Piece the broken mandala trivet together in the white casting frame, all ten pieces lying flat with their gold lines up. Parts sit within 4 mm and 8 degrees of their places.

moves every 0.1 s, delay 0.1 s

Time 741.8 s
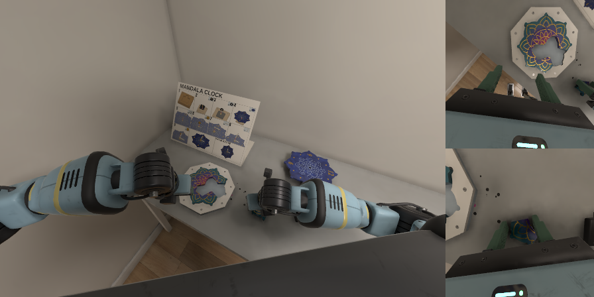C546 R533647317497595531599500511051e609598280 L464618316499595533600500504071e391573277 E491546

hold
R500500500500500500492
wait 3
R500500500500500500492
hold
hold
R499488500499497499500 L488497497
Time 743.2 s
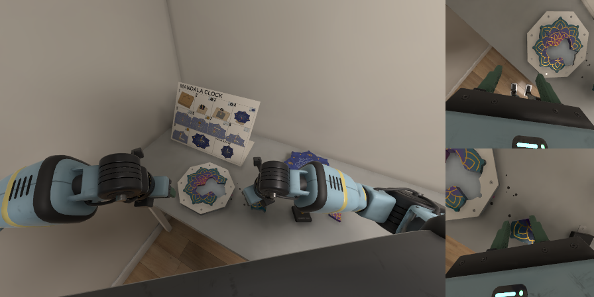C546 R527636319493597523589495546041e606593288 L449615312499594533600500505071e379569268 E491546

R474492507497458496500 L489497497
R474495507499458497500
R474498506499457498500 L500500500
R475499505498458498500
R476500505497458500500
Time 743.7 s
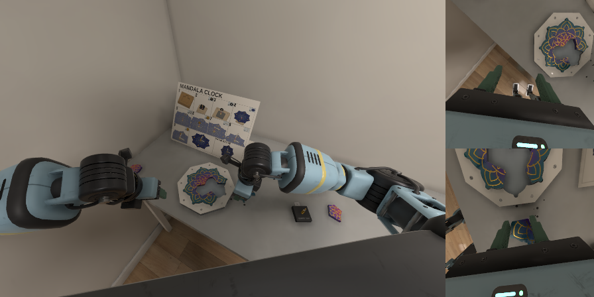C546 R513633322486598511530494595041e596586298 L445613310499594533600500505071e374568263 E491546

R476501506495457501500
R476502506494458503500
R476502507493459506500
R477506507494463507500
R478510506496468508500
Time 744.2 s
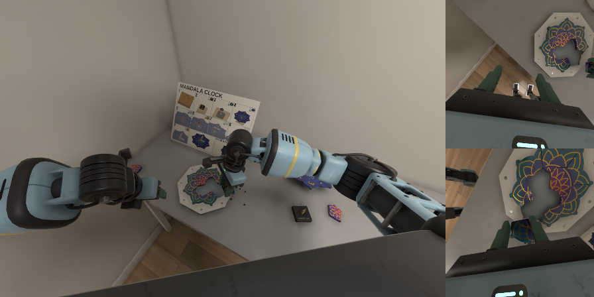C546 R500634326480597487455503589041e584582305 L445614310498594533600500505071e374568263 E491546

R485515504499478506500
R493516503500488503500
R498511501
hold
hold
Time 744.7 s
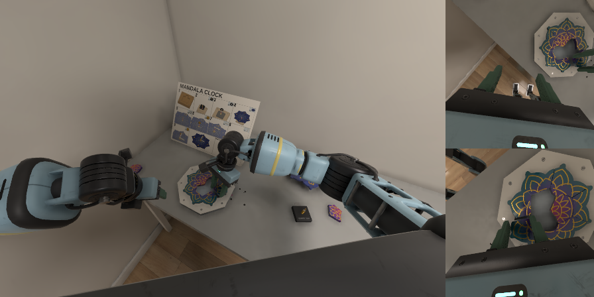C546 R495640328478595479432500573041e576584306 L445614310498594533600500505071e374568263 E491546

hold
hold
R500503500
R499506501
R499506500
R500504500
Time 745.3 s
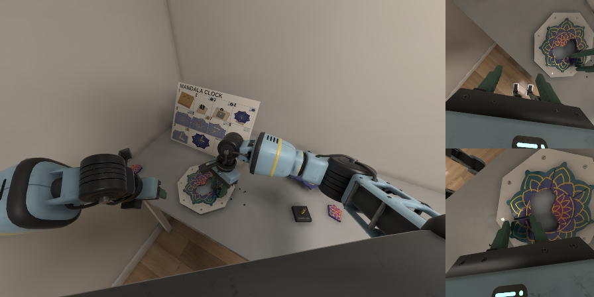C546 R495642328478595479432500574041e576585306 L445614310499594533600500505071e374568263 E491546

R500502500
hold
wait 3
R500501500
R500503500
R499504501
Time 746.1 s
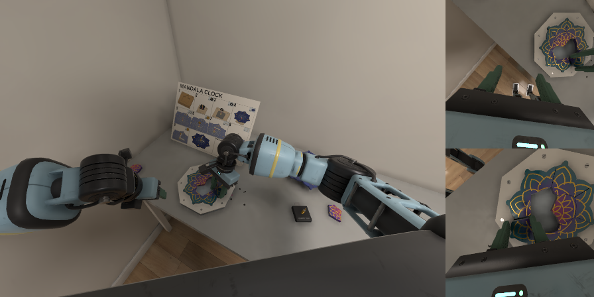C546 R495643328478595479432500574041e576585306 L445614310499594533600500505071e374568263 E491546

R498503502
R498502501
R499502500
R500503500
hold
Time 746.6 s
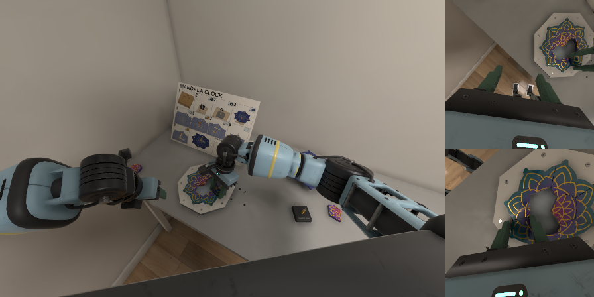C546 R494644328478595479432500574041e575586306 L445614310499594533600500505071e374568263 E491546

R501502500
R501502500500499500500
hold
hold
hold
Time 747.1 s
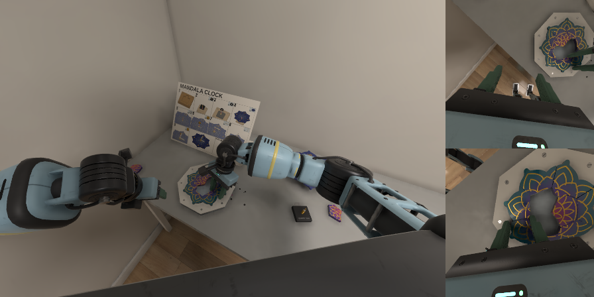C546 R494645328478595479432500573041e575586306 L445614310499594533600500505071e374568263 E491546

R501501501
hold
hold
R501501501500501500500
R501501501500502500500
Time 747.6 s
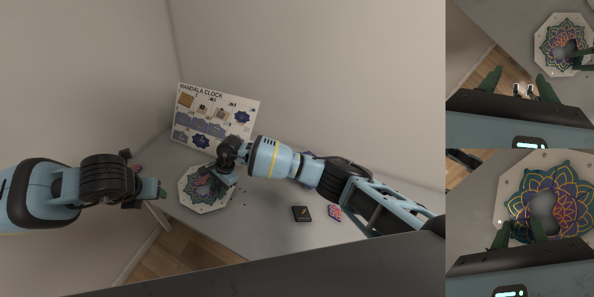C546 R494645328478595479432500573041e574586306 L445614310499594533600500505071e374568263 E491546

hold
R501502500500501500500
hold
R502503500500500500500
hold
R502504500
L500500501
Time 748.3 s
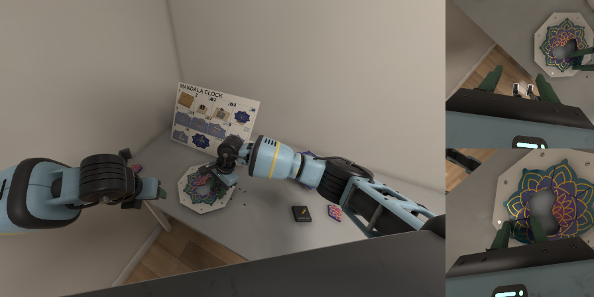C546 R494645328476595479433500575041e575586305 L445614310499594533600500505071e374568263 E491546

R500500500500500500500
L500500500
hold
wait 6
R500500500500499500500
R500500499500498500500
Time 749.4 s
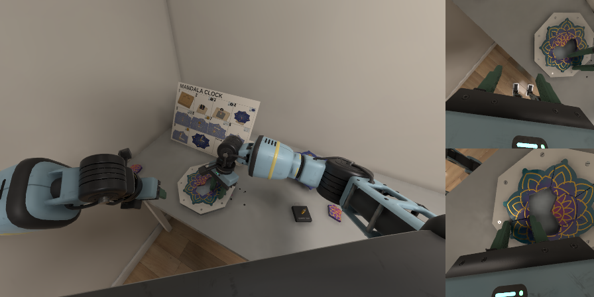C546 R494645328476595479433500575041e575586305 L444614310499594533600500505071e374568263 E491546

R500501499500498500500
hold
R500502500
hold
R501502500
R501503500
hold
R500500500
hold
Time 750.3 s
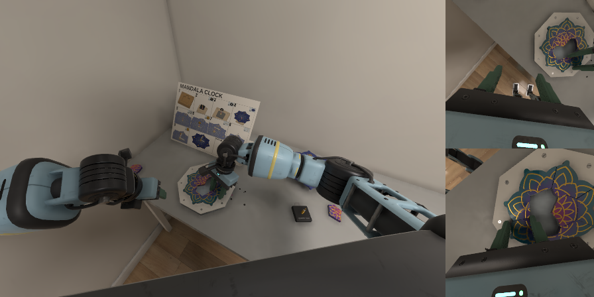C546 R494645328477595479432500573041e575586305 L444614310499594533600500505071e374568263 E491546

hold
hold
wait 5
R500500500500500500514
R500500500500500500506
hold
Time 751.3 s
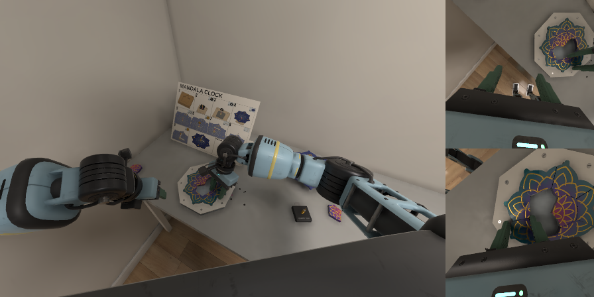C546 R494645328477595479432500573049e575586305 L444614310499594533600500505071e374568263 E491546

hold
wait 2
R500497500
R500492500
R500485500
R500481500
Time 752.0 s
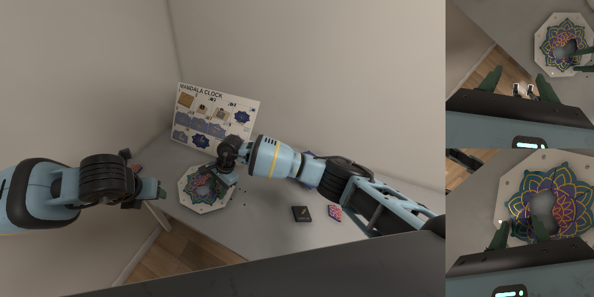C546 R494643328477595479432500573047e575586306 L444614310499594533600500505071e374568263 E491546

R500484501
R500493500
hold
R500500500
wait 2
R496503505500497500492
